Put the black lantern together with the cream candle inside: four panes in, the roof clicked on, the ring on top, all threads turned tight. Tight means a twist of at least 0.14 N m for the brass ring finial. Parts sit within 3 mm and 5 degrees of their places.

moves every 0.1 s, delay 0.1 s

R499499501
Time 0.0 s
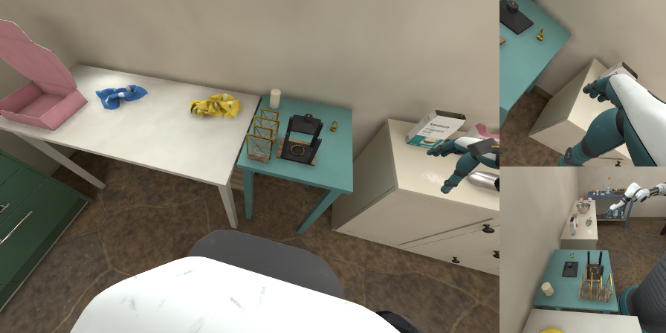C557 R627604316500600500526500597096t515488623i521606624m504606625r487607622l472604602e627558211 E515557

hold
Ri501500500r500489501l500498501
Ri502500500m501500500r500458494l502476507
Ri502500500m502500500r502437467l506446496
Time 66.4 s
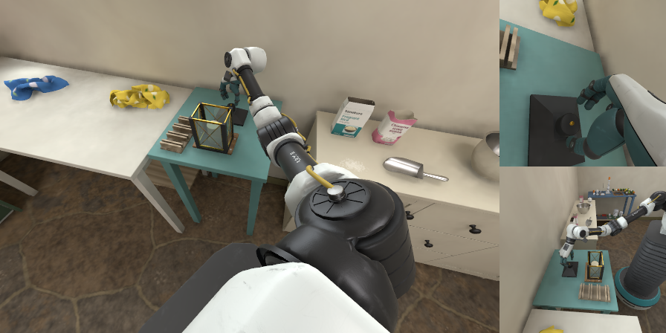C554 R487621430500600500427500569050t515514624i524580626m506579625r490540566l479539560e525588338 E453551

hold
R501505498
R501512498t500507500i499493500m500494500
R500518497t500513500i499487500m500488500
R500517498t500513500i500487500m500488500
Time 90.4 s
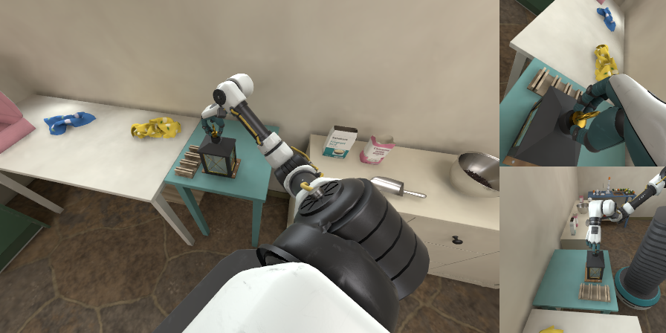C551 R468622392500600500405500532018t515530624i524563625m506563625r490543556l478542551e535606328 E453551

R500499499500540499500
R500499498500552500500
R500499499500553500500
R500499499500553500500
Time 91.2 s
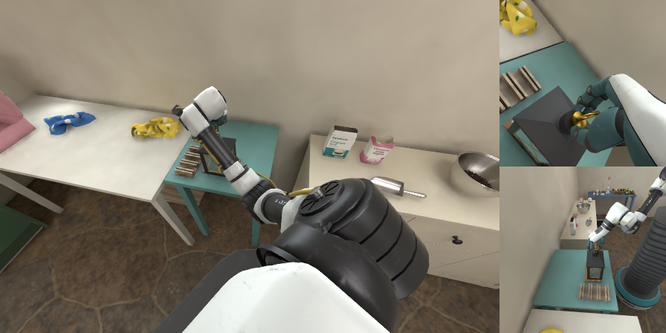C551 R468622392500600500504500600018t514530624i524563625m506563625r490543556l478542551e506616312 E453551

R501499499500553499500
R501499499500554499500
R501499499500547499500t501512496i499495498m500495498
R501498499500512499500t500504499i500498499m500498499
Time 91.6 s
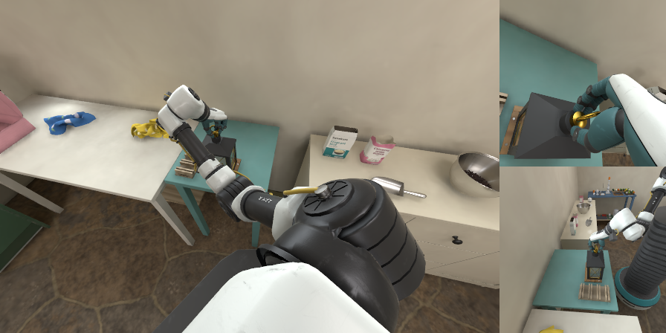C551 R468622392500600500570500572018t514529624i524562625m506563625r490543556l478542551e492608313 E453551

R501498499500472500500t500499500i500501500m500501500
R501498498500446501500t500497500i500504500m500503500
R501498498500440500500t500498500
R501497499500439500500i500502500
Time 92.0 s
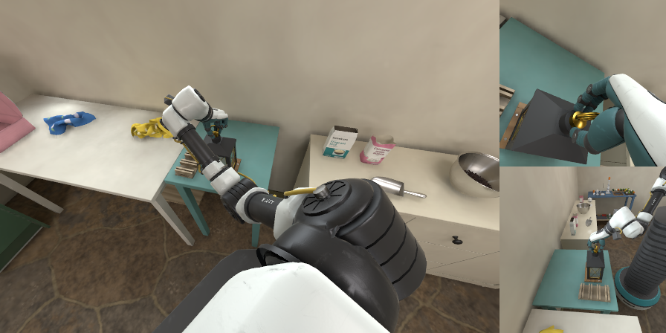C551 R468623392501600499521501598024t514527624i524566625m506566625r490543556l478542551e502615311 E453551

R500497499500439500500
R499497499500440501500i500501500m500501500r500498504l500500503
R499498498500441501500r500499503l500499503
R500497498500441501500r500498507l501498506
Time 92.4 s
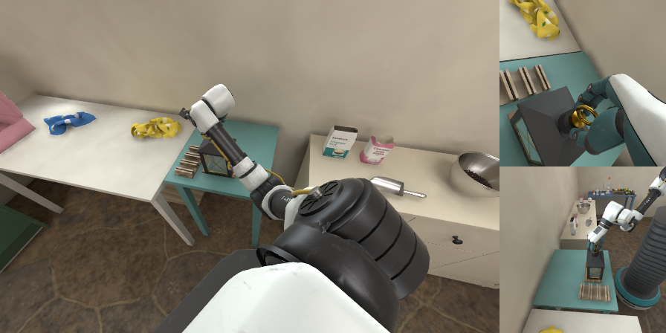C551 R468623392502600499445502584026t514526624i524567625m506567625r490542559l478541553e523615318 E453551

R500497498500441501500t501504500i499497500m500497500r500498508l501498506
R500497499499441502500t502511498i499496499m500495499r500499505
R499497499499444502500t503529490i498486496m500487495r500501500l501500500
R499496499499479502500t504535483i497481493m499484492r500500497l500500497
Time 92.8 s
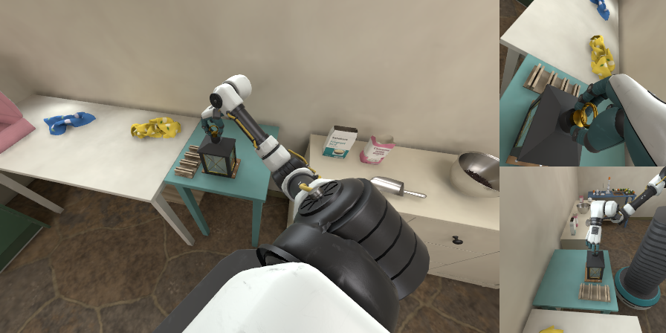C551 R468623392501600500401501516018t516532623i524566625m506564624r490541564l479539558e533605329 E453551

R499496498500522501500t503531486i498483494m499486493r500500497l501500497
R499496497501552500500i497483494m499486494r500500497l500500498
R499496498501560500500t503528488i498484495m500487495r500500497l501501498
R498496499501560501500t502524491i498485496m501489496l500501498
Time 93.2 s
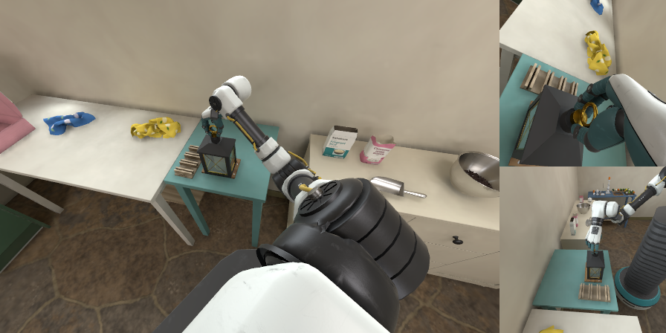C551 R468623391501600499422502563017t515533623i524565625m505563624r490541561l479540555e530611323 E453551

R498496499501559501500t502520493i498488497m501491497r500500497l500501498
R498496500501560500500t501514496i498492498m500494498l500500498
R499497500501561499500t502510497i498495498m500496498r500501497l500501498
R499497500501561499500t502507498i499496499m500498499l500501498
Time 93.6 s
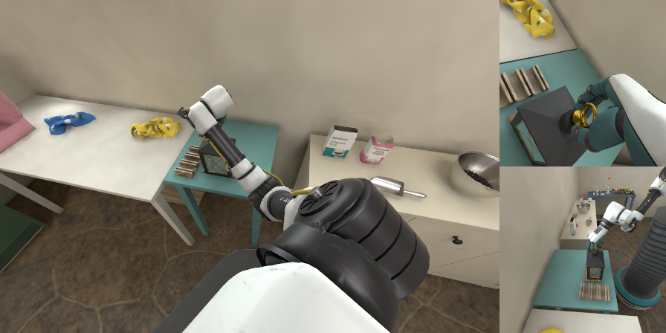C551 R468623392500600499488501599019t514530624i524565625m506564625r490541558l479540552e510617313 E453551

R499497500501562499500t502505499i499498500m500499500
R499496500501561499500t502507498i499497499m500498499r499502499
R500496500501560499500t502510498i499496499m500497499r499501500
R500496499501543499500t501504499i500499499m500498499
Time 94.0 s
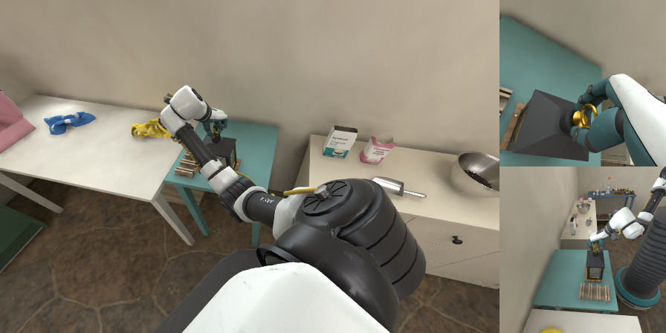C551 R468623392500600498568501573020t513529624i523564625m506564625r490542556l478541551e493609313 E453551

R500496499502522499500t500499500i500501500m500501500r501499500
Rt501497500i500503500m500503500
R501497499501501500500t501498500
Rm500501500
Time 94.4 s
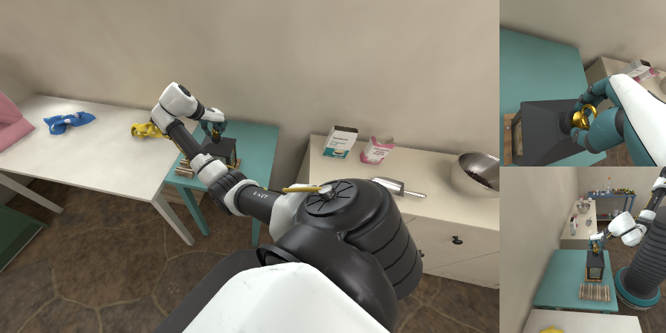C551 R468622392501600500576500565025t514527624i523567625m506567625r491541556l478541551e490606314 E453551

R500498499
hold
hold
R500498498500478500500
R500497497500456501500
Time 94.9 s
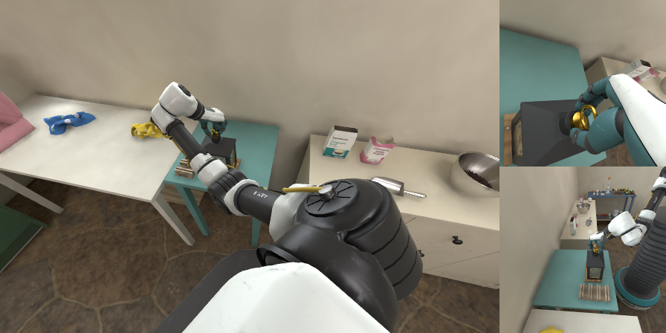C551 R468622392501600500575500566025t514527624i523567625m506567625r491541556l478541551e491607313 E453551

R501498497500442501500t500499500r500499502l500499502
R501497497500441500500t501499500m500501500r499499506l500498505
R501498498500440500500l500499504
R500498499500441500500
